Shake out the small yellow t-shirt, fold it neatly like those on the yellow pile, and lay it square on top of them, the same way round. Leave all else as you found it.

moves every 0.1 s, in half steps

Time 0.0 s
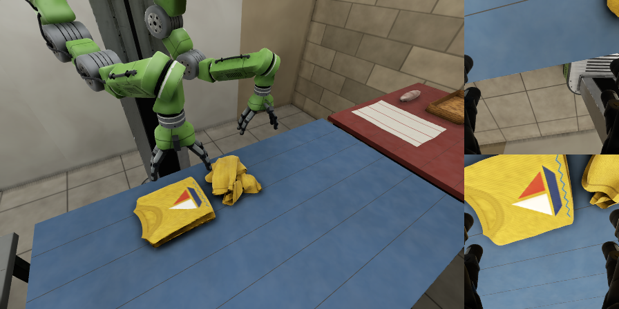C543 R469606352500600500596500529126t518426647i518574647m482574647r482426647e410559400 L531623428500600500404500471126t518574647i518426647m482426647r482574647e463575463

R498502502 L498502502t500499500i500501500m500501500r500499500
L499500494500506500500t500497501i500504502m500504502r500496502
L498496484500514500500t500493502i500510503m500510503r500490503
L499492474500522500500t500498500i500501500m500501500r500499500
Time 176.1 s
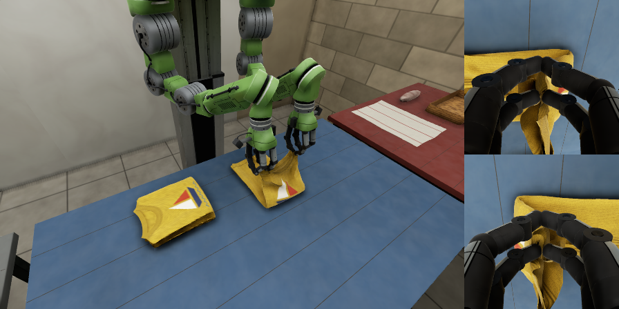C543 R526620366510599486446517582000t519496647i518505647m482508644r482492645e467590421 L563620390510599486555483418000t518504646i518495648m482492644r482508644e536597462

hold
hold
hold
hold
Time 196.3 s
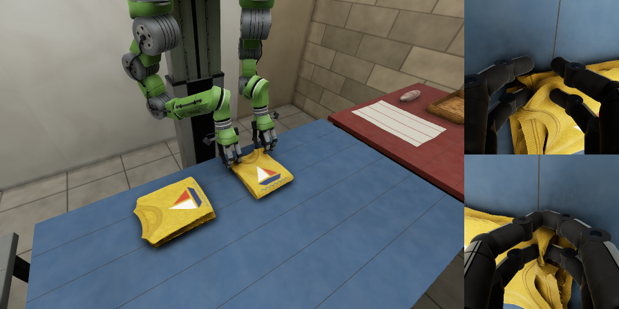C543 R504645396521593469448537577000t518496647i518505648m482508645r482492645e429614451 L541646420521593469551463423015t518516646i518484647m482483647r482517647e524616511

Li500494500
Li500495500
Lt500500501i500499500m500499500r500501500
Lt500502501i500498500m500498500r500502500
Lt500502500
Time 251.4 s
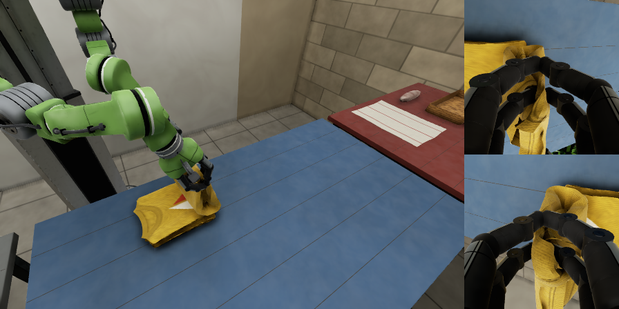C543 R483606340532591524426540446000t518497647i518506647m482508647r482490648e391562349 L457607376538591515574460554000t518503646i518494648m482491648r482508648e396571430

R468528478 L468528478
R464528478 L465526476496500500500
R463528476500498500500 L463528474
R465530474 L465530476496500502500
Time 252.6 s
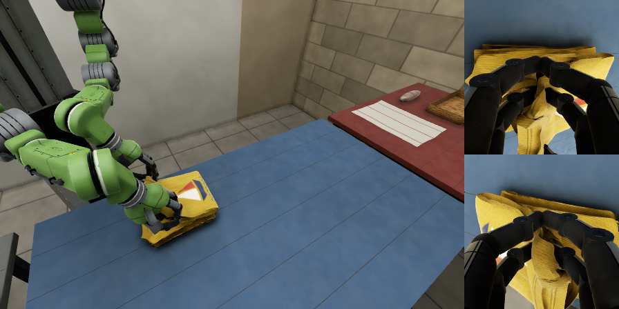C543 R464628325531592524427540445000t518497647i518506647m482508647r482490648e376576346 L438628360538592510574463556000t518503646i518494648m482491648r482508648e390576427

R481536486 L480536486
R483532488 L481534488
R483530490 L483532490498500502500
R487530492 L487528492
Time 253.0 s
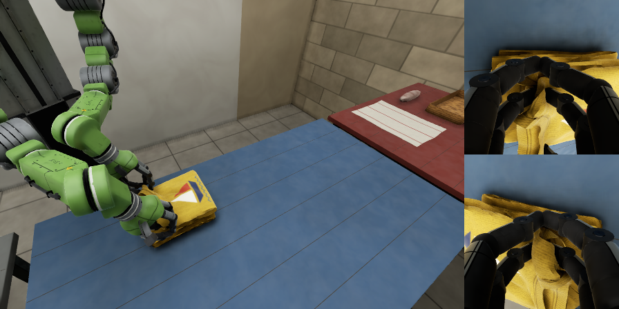C543 R460635323531592524427540445000t518497647i518506647m482508647r482490648e374582345 L434635357538592510574464556000t518503646i518494648m482491648r482508648e390577426

R489524495 L489524495
R492514497e496508500 L492514497e498516500
hold
hold
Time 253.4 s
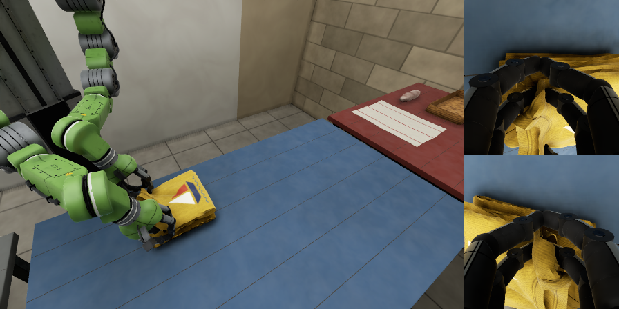C543 R459637322531592524427539445000t518497647i518506647m482508647r482490648e373585345 L433637357538592509574464556000t518503646i518494648m482491648r482508648e389580425

L500502502
hold
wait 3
L498502502
L496502502
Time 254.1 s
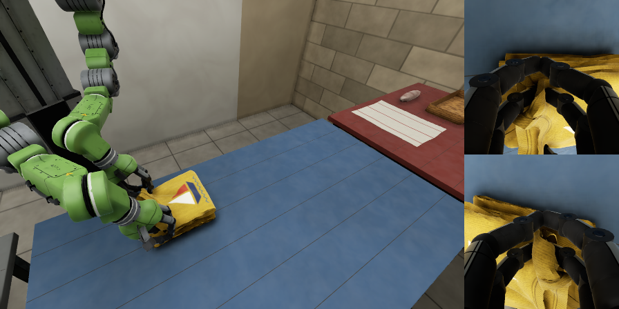C543 R459637322531592524427540445000t518497647i518506647m482508647r482490648e373585345 L433638357538592509574464556000t518503646i518494648m482491648r482508648e389580425

hold
hold
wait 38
R500506500 L496504500498498500500
R498506500500498500500 L494506497
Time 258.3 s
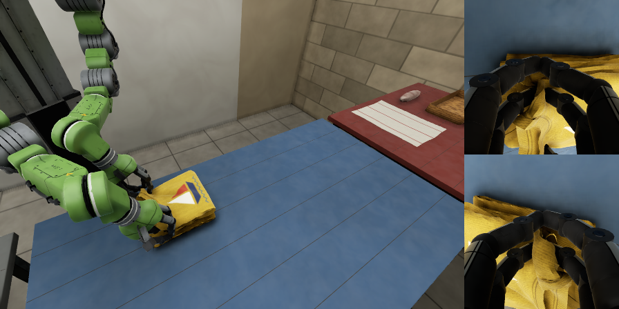C543 R459637322531592524427540445000t518497647i518506647m482508647r482490648e373586345 L433638357538592509574464557000t518503646i518494648m482491648r482508648e389580425

R496506500500496498500 L492508497498496500500
R494510499500494500500 L490510497498496500500
R496510500 L490510497498496502500
R496508502500496500500 L490508497
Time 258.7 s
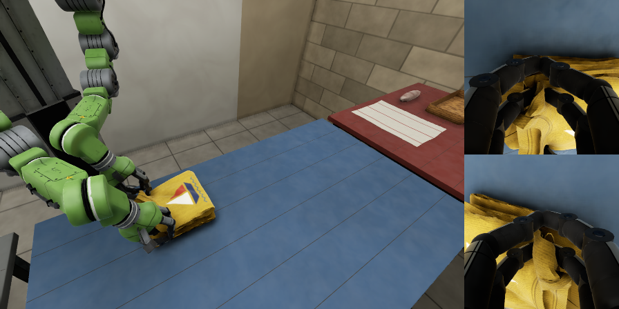C543 R459638321531592525428540443000t518497647i518506647m482508647r482490648e373587344 L431639356537592509573465559000t518503646i518494648m482491648r482508648e389580425

L494504499498498500500
R496506502 Lr500455466
hold
hold
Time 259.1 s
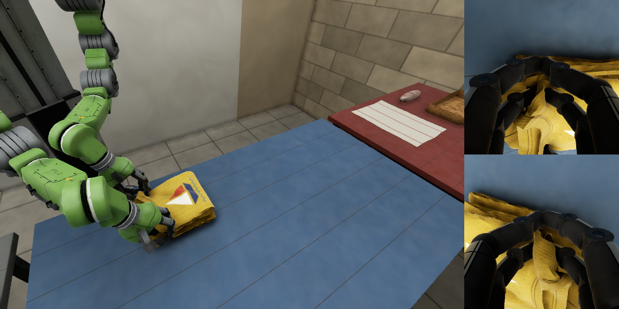C543 R459639321531591526429540442000t518497647i518506647m482508647r482490648e373588344 L431640355537592508572466560000t518503646i518494648m482491648r482508648e389580425

hold
Re500506502
Re500506502
Re498502502
Re498500504
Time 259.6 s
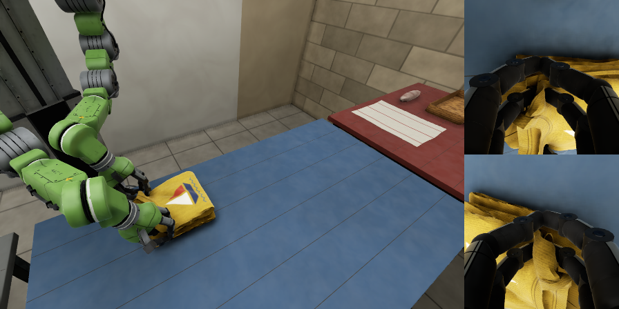C543 R459638321531591526429541442000t518497647i518506647m482508647r482490648e373588344 L431639356537592508572466560000t518503646i518494648m482491648r482508648e389581425

Re498500504
Re500500502
Re500504502
hold
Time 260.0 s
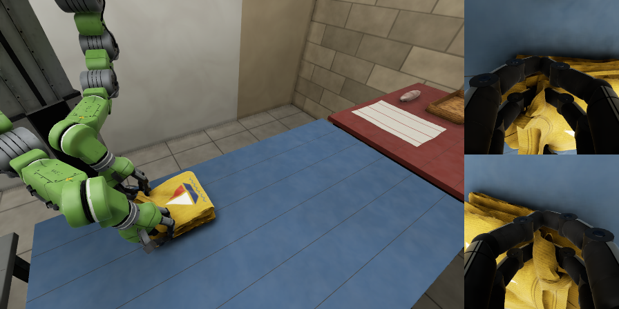C543 R459639321531591526429541442000t518497647i518506647m482508647r482490648e373588344 L431640356537592508572465560000t518503646i518494648m482491648r482508648e389581425

hold
Ri500458468r500545468 Lm500544468
Rt500522485i500465476m500465477r500538476 Lt500478486i500535476m500537476r500463475
Rt500507495i500485491m500484492r500519491 Lt500494495i500516491m500518491r500483490
Rt500494500i500502499m500500499r500502498 Lt500506500i500498498m500501498r500500497
Rt500493500i500505499m500503499r500499498 Lt500507500i500495499m500498499r500503498
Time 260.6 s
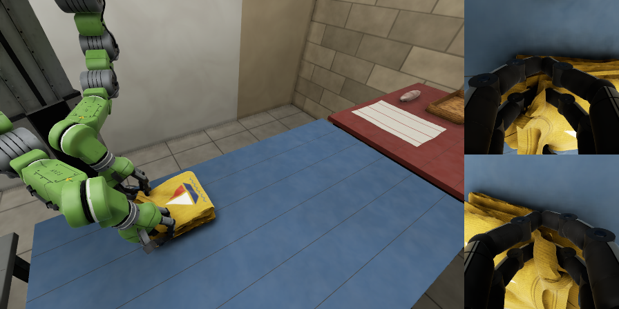C543 R459639321531591526429540442000t518494646i518506647m482510647r482489648e373588344 L431640355537592508572466560000t518506646i518494647m482491647r482510648e389581425

Ri500505500 Li500495500m500497499
hold
hold
Rt500497500i500503500m500502499r500499500 Lt500503500i500497500m500498500r500503500
Rr500498500 L498502500i500497500m500498500
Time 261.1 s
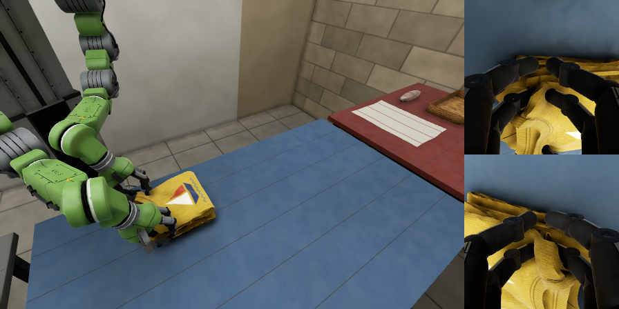C543 R458639321531592526429540442008t518488646i518511646m482513646r482487646e373589344 L431640356537592508572466560007t518512646i518489646m482488646r482512646e389581425

R498502500i500503500m500502499r500498500 L496502500i500497500m500498500r500503500
R496502500498500500500t500497500i500504500m500504500r500496500 L496502500498500502500t500504500i500496500m500496500r500503500
R494502497498500502500t500497500m500502500r500496500 L494502497t500503500i500497500m500497500
R494502499t500495500i500505500m500504500r500493500 L494502497498500502500t500505500i500495500m500495500r500504500
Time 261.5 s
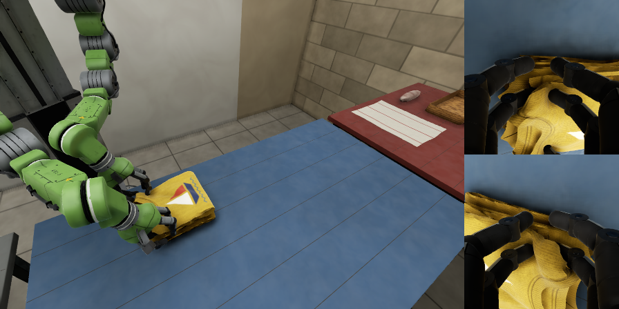C543 R458639321530592525429539442015t518484646i518516646m482517646r482484646e373589344 L430640355536593508572467561015t518516647i518485646m482485646r482516646e389581425

R494502497t500497500i500503500m500502500 L494502497t500502500i500497500m500497500r500502500
R494502497t500495500i500505500m500505501r500492501 L494502499498500502500t500505500i500494500m500494500r500505500
R494502497498500502500t500497500i500503500m500504501 L494502497t500502500i500497500m500497500r500503500
R494502499t500495500i500506500m500509501r500494500 L494502497500500502500t500506500i500494500m500494500r500506500
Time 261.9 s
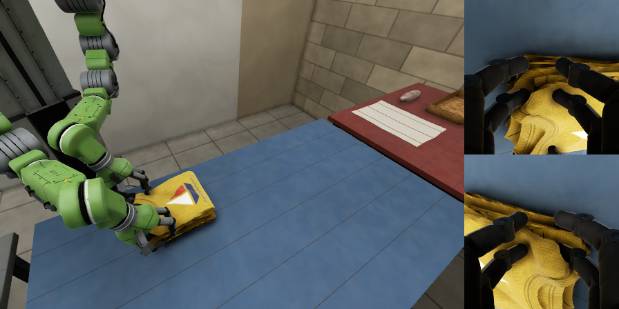C543 R457639320530592525429538441026t518479646i518520646m482519646r482476647e373589344 L429640354535593506573468561025t518521647i518479646m482480646r482520646e389581425

R494504499t500498500i500503500m500508501r500499500 L494502497500500504500t500502500i500498500r500503500
R494504497t500494500i500506500m500512501r500497500 L494502497t500506500i500494500m500491500r500506500
R494504497498500502500t500497500i500503500r500500501 L494502497498500502500t500502500i500498500m500494501r500502500
R494504495t500494500i500506500m500515501r500496500 L494502497t500506500i500493500m500490501r500506500
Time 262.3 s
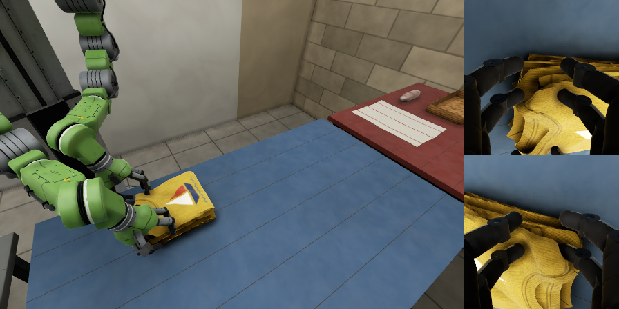C543 R456639320529593524428537441036t518474647i518526647m482524646r482473647e372589344 L428640353533594506573470561035t518526647i518475646m482474646r482526647e389581424

R494504497t500498500i500503500r500498500 L494502497498500502500t500502500i500497500m500493501r500502500
R494504497t500494500i500506500m500517501r500494500 L494502497t500506500i500493500m500489500r500507500
R492506497500500502500t500498500i500502500m500514501r500498500 L496500498498500502500t500502500i500498500m500494500r500503500
R493506495t500494500i500506500m500518501r500494500 L494500497t500507500i500494500m500495500r500507500
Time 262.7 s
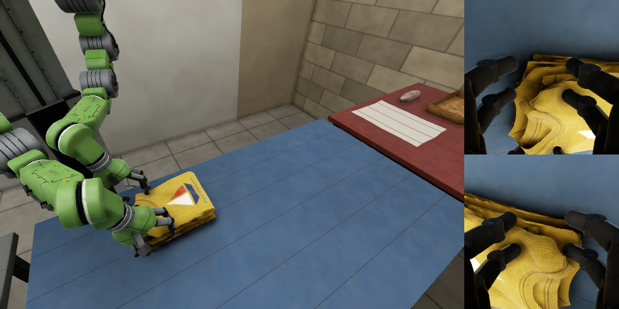C543 R455639319528593524428536441047t518469647i518531647m482531645r482469647e372589344 L427640353532595505574472562046t518531647i518469647m482464647r482531647e389581424

R493506495498500502500m500518501r500495500 L494502497498500502500t500505500m500499500
R493506495m500518501 L494502495m500501500
L494500495498500502500
R494508497m500515502
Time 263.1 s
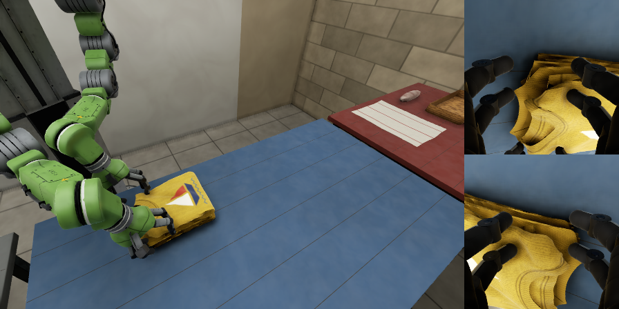C543 R454639318527594523427535441055t518465647i518535647m482536645r482465647e372589344 L426640352531595503574474562054t518536647i518465647m482464647r482536647e389580424

L498502500
hold
R498508500m500513502
hold
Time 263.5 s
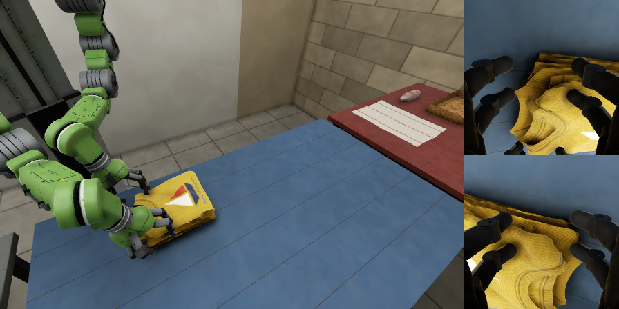C543 R454639318527594523427535441055t518465647i518535647m482538646r482465647e372589344 L426640352531595503574474562055t518536647i518465647m482464647r482536647e389580424

Rm500512502
hold
Rm500511502
hold
Rm500510501
hold
Rm500509501
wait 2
R498488502m500508501 L500480500
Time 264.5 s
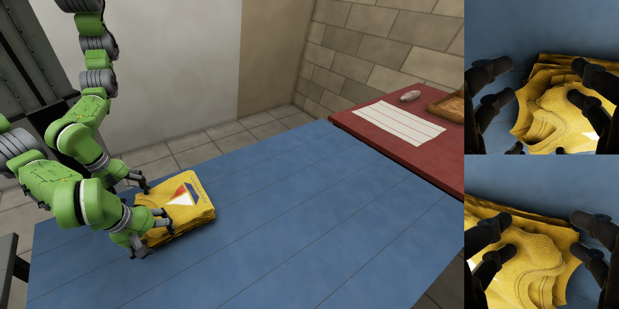C543 R454639318526594523427535441055t518465647i518535647m482538647r482465647e372588344 L426640352531595503574474562055t518536647i518465647m482464647r482536647e389580424

R498466502e498504500 L500456500
R500446498m500502500e502498496 L498442502
R498436498m500494499e509490491 L493438507
R501432494m500492499e514482487 L488434513
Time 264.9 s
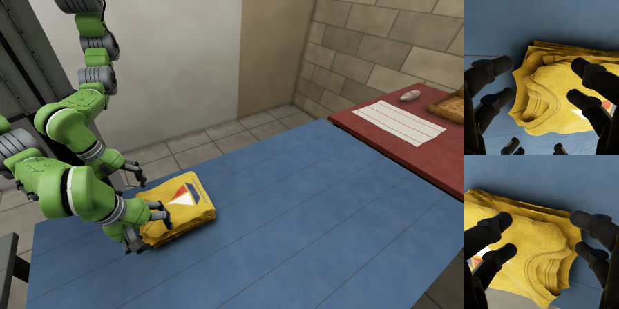C543 R454629317527594522428535441055t518465647i518535647m482542648r482465647e373588343 L426628352531595503574474562055t518536647i518465647m482464647r482536647e388577425

R503436488e518482484 L484438518
R504442484m500496499 L482444520
R504452484 L482456520
R501472492 L488474513
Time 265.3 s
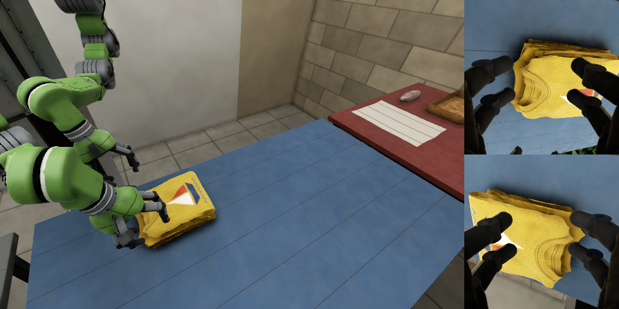C543 R455616314527594523428535441055t518465647i518535647m482536646r482465647e377584339 L422616356531595502574474562055t518536647i518465647m482464647r482536647e387573428

hold
hold
hold
R512508517497502506500 L523508507500502504500
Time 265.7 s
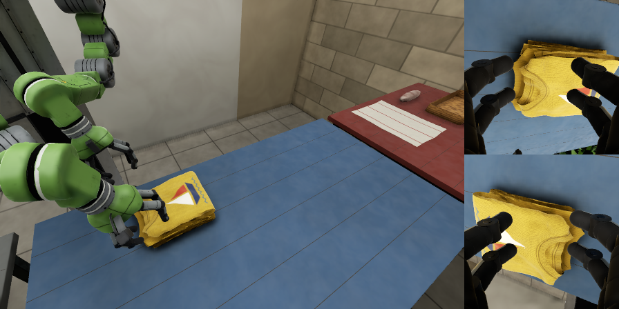C543 R455615314527594523428535441055t518465647i518535647m482536646r482465647e377583339 L422615356531595503574474562055t518536647i518465647m482464647r482536647e387572428

R524514535495504511500 L549514512497506510500
R535518548494506515500 L567518514495506511500
R540518555494506517500 L577520515495506511500
R542520559494506519500 L583520516495508511500
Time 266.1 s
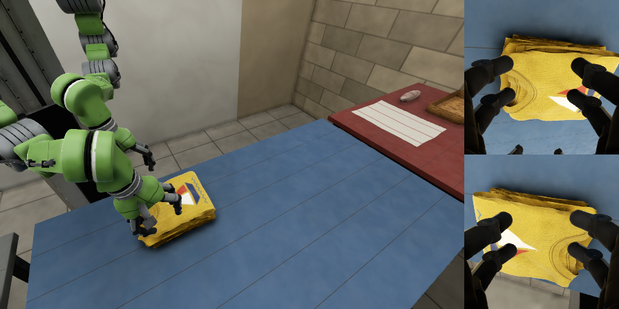C543 R461618323517597518422525442055t518465647i518535647m482536646r482465647e384580343 L435618358523597499578482559055t518536647i518465647m482464647r482536647e392574428

R542520559494506519500 L583522516494508513500
R540520559494508517500 L583520516494508513500
R538520555494508517500 L579518515495506511500
R534518550494506515500 L569518514497506510500
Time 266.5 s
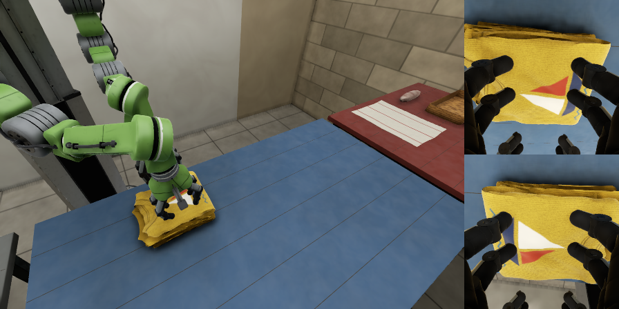C543 R470623335504599514416511446055t518465647i518535647m482536646r482465647e395573349 L453623361513599495583492555055t518536647i518465647m482464647r482536647e401574426

R529518542495504511500 L557520513497506508500
R515530524497502506500 L533530508
R503542508 L510542503
R498544502 L496544500
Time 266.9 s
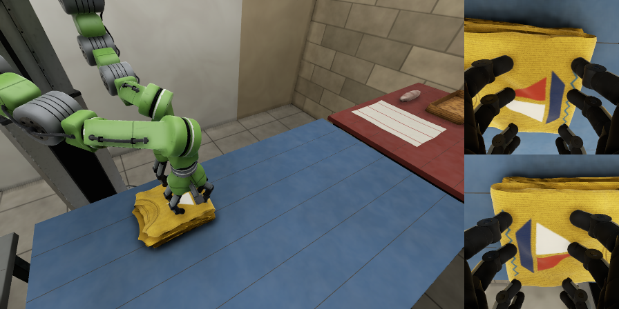C543 R474629340498599511415504447055t518465647i518535647m482536646r482465647e401568351 L461629363508599493585496553055t518536647i518465647m482464647r482536647e406576425

R498540500 L494540499
R498534500 L498534500
R498528500 L498528500
R498520500 L498520502
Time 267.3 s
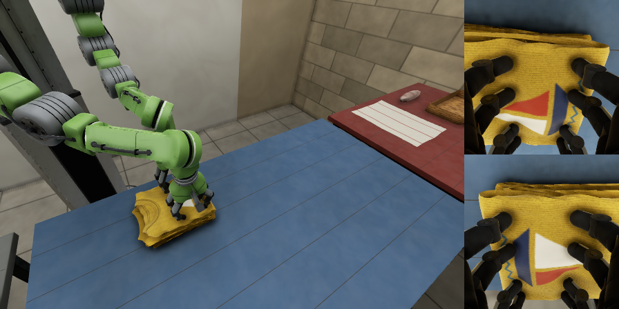C543 R474637340498599511415504447055t518465647i518535646m482535646r482465647e401568351 L461636362509599493585496553055t518536647i518465646m482464647r482536647e405578425

R498514500i500501500 L498514502i500499500
hold
hold
Rm500501501 Li500498501
Ri500502501
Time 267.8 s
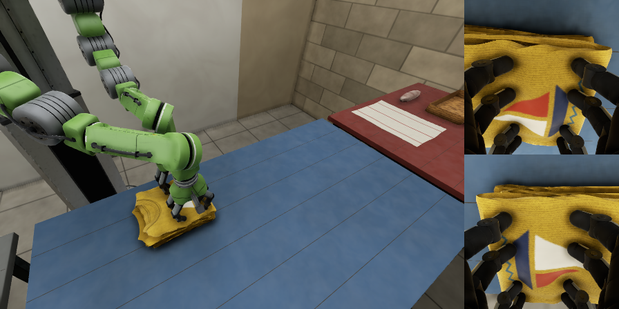C543 R474638340498599511415505447055t518465647i518535646m482536647r482465647e401568351 L461637362509599493585496553054t518536647i518465646m482465647r482536647e406578425

L498508502500500500500t501500500m500499500
R496502502t500499500 L498504502i500498501
R496484502 L498486502i500497501
R498460500i500502500r500499500 L498462502
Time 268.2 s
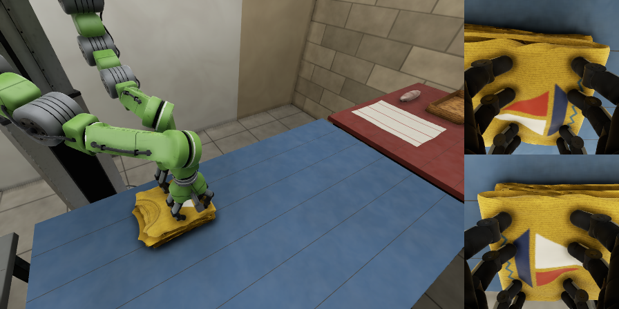C543 R474635340498599511415505447056t518464647i518536647m482536647r482465647e401569351 L461635362508599493585497553055t519535647i518464647m482464647r482536647e406578426

R498434500i500502500 L498434500
R494418501t500498500i500502500m500502500r500498500 L496416502t499503500i500498500m500498500r500502500
R476422495498504500500t500497500i500503500m500503500r500497500 L489422507500504500500t499504500i500498500m500497500r500503500
R455436491496510500500t500498500i500501500 L480438514500510500500t500502500i500499499m500498500r500502500
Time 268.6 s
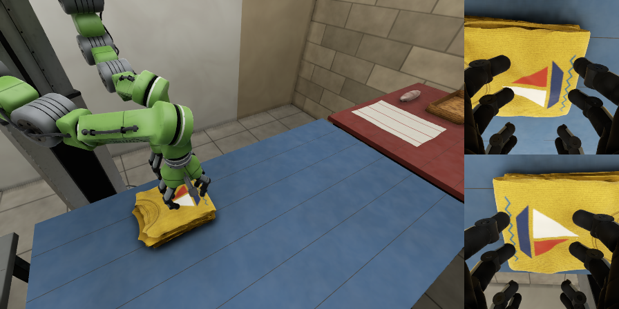C543 R471619339500599510414505449061t518462646i518538647m482538647r482462647e399569351 L459619363509599492586496551061t518538647i518462647m482462647r482538647e405573426

R437448487496512500500t500495500i500505500m500505500r500494500 L474448519502512500500t500505500i500495500m500495500r500505500
R427452486494514499500t500498500i500502500m500502500r500498500 L469452521502514500500t500502500i500498500m500497500r500503500
R419456483494516499500t500493500i500507500m500507500r500493500 L465458524500516500500t500507500i500493500m500493500r500507500
R415462482494516499500t500498500i500502500m500502500r500498500 L465462526500516500500t500502500i500498500m500498500r500502500
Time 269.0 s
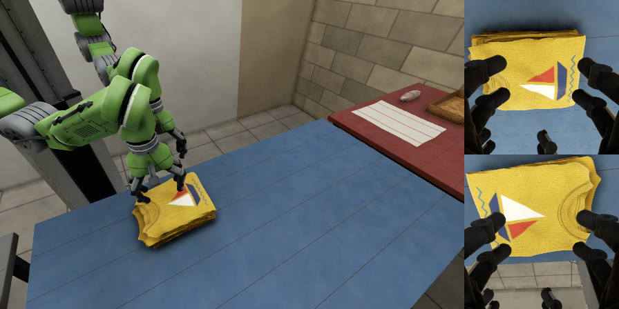C543 R456609336503600506409505459071t518457647i518543647m482543647r482457647e387575352 L453609368509599491591496542070t518543647i518457647m482457647r482543647e401570430

R413466482494516499500t500494500i500507500m500507500r500493500 L465466526500516498500t500506500i500493500m500493500r500507500
R411470482492518499500t500498500i500502500m500503500r500498500 L463470524500516498500t500502500i500498500m500498500r500502500
R412474480492518499500t500493500i500507500m500507500r500493500e455490509 L463476524500516500500t500507500i500493500m500493500r500507500e479498522
R415478482494516499500t500498500i500503500m500502500r500497500 L465478524502516500500t500502500i500498500m500498500r500502500
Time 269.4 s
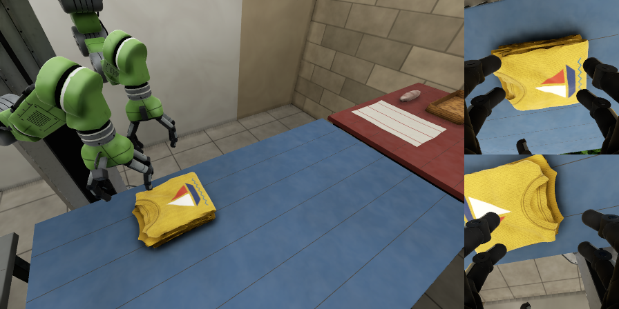C543 R438602332506600500405505471081t518451647i518548647m482548647r482452647e370572355 L445602373509599490595495531081t518549647i518452647m482452647r482548647e396569435

R417480482494516499500t500493500i500507500m500507500r500493500 L467482524502516500500t500507500i500493500m500493500r500507500
R421484483494516499500t500498500i500502499m500502499r500498499 L467484524500516500500t500501500i500498500m500498500r500502500e484510518
R425486483494514499500t500493500i500507499m500507499r500493499 L469486523500514500500t500506500i500493500m500493500r500507500e486512517
R431490486494514499500t500499500i500502500m500502500r500498500 L474490519500512500500t500501500i500499500m500499500r500501500
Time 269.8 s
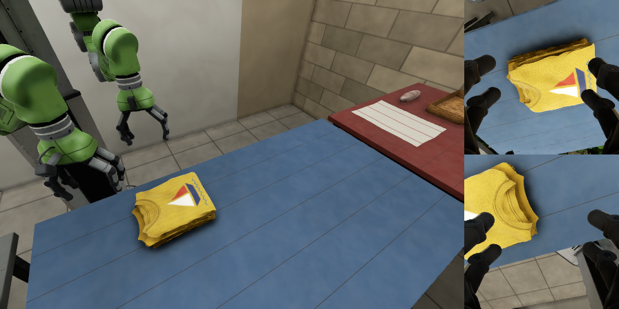C543 R421598328508600495402507481093t518446647i518554646m482554647r482446646e355571358 L439598378508599489598494520091t518554647i518446647m482447647r482553647e392570440

R437490487494512499500t500494500i500506500m500506500r500494500 L476490517500512500500t500506500i500494500m500494500r500506500
R443494487494512499500t500500499i500501500m500501500r500500501 L476494517500512500500t500501500i500499500m500499500r500501500e488504515
R449496488496510500500t500495500i500505500m500505500r500495500 L478494516500510500500t500506500i500494500m500494500r500506500e488506513
R455496491498510502500t500499500i500501500m500501500r500499500 L480496514502508500500t500501500i500499500m500498500r500502500
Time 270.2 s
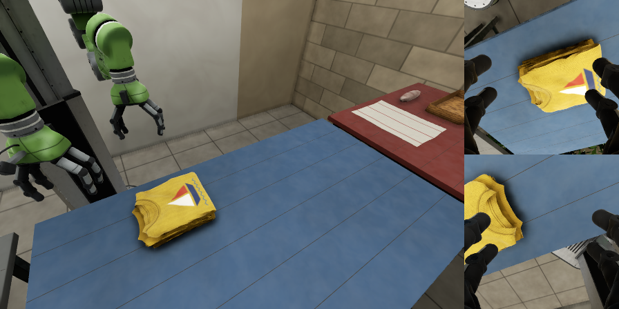C543 R410596325509599491401508489100t518442646i518558647m482558647r482443647e345571362 L434596381508599488599494512100t518558647i518442647m482443647r482557647e389571443

R461496491496508502500t500494500i500506500m500506500r500494500e466486514 L483496512502508500500t500506500i500494500m500493500r500507500
R465500492496506500500t500499500i500501500m500501500r500499500e470492515 L485500510500508500500t500502500i500498500m500498500r500502500
R470502495498506500500t500494500i500506500m500506500r500494500 L487502509t500506500i500493500m500494500r500506500
R476502497498506500500t500491501i500510500m500510500r500490500 L489502507500504500500t500510499i500490499m500490499r500510499
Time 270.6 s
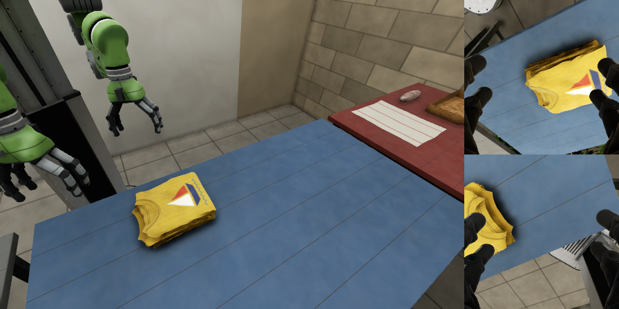C543 R403596324508599489401508493107t518438647i518561647m482561647r482439647e339570364 L431596383507599488600494507107t518562647i518439647m482439647r482561647e387570446

R486500498t500491501i500513500m500513500r500487500 Lt500512499i500487499m500487499r500513499
R494502499t500493500 Lt500508500
Rt500495500 Li500496500m500496500r500504500
Rt500497499m500501500r500499500
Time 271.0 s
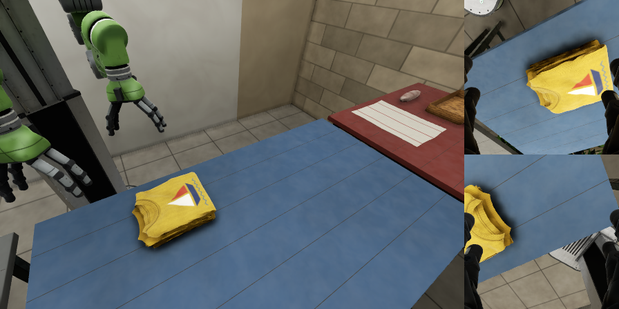C543 R401596323508599488400508495126t518427647i518574647m482574647r482426647e338570365 L431596384507599488600494506126t518574647i518426646m482426646r482574646e387570447

hold
hold
hold
hold
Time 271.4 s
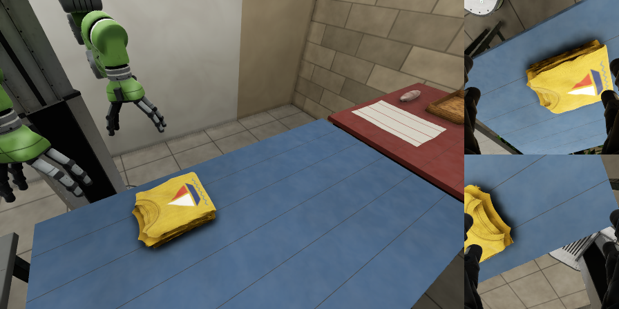C543 R402596323508599488400508495126t518426646i518574647m482574647r482426647e338570365 L431596384507599488600494506126t518574647i518426647m482426646r482574646e387570447

hold
hold
hold
hold
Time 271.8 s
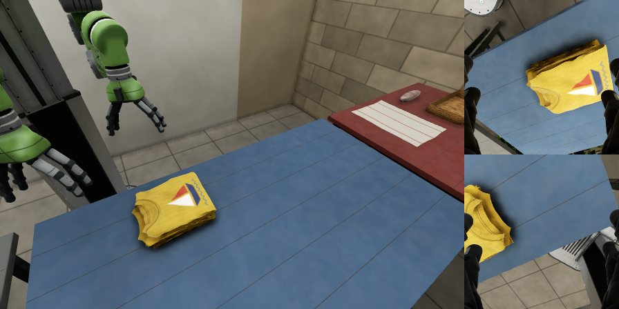C543 R402596323508599488400508495126t518426646i518574647m482574647r482426647e338570365 L431596384507599488600494506126t518574647i518426647m482426646r482574646e387570447

done
